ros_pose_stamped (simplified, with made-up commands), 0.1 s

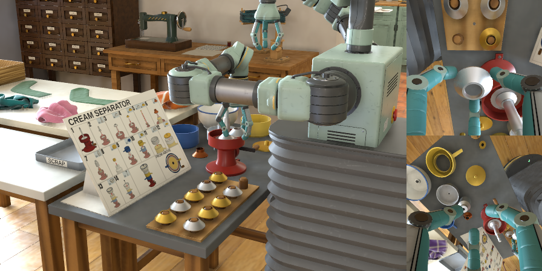R 438 -411 381, 0 0 -100, -47 88 0, 39, tips 0 -28 146, 24 14 146, -24 14 146. L 388 -66 161, 0 1 -100, 87 50 0, 56, tips 0 35 147, 32 -18 147, -31 -18 146. Base. Camera -263 1374 675, 45 -84 -32, -88 -47 0
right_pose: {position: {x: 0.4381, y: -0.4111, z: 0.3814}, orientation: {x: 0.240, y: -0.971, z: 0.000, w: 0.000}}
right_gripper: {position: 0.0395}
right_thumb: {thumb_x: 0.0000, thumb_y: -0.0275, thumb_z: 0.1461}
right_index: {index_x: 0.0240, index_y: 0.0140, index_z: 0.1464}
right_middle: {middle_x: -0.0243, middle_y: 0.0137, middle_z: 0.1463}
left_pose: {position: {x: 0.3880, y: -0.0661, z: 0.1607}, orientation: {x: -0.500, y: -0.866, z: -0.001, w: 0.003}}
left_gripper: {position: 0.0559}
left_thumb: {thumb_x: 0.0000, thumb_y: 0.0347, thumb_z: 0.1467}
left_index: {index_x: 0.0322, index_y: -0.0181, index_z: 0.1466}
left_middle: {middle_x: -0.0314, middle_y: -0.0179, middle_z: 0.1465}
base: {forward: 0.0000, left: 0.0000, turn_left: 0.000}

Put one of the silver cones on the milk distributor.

right_pose: {position: {x: 0.4379, y: -0.4109, z: 0.3815}, orientation: {x: 0.240, y: -0.971, z: 0.000, w: 0.000}}
right_gripper: {position: 0.0400}
right_thumb: {thumb_x: 0.0000, thumb_y: -0.0276, thumb_z: 0.1461}
right_index: {index_x: 0.0247, index_y: 0.0143, index_z: 0.1463}
right_middle: {middle_x: -0.0243, middle_y: 0.0138, middle_z: 0.1463}
left_pose: {position: {x: 0.4192, y: -0.0979, z: 0.2094}, orientation: {x: -0.500, y: -0.866, z: -0.001, w: 0.002}}
left_gripper: {position: 0.0413}
left_thumb: {thumb_x: 0.0000, thumb_y: 0.0333, thumb_z: 0.1464}
left_index: {index_x: 0.0295, index_y: -0.0166, index_z: 0.1458}
left_middle: {middle_x: -0.0290, middle_y: -0.0165, middle_z: 0.1458}
base: {forward: 0.0000, left: -0.0001, turn_left: 0.000}
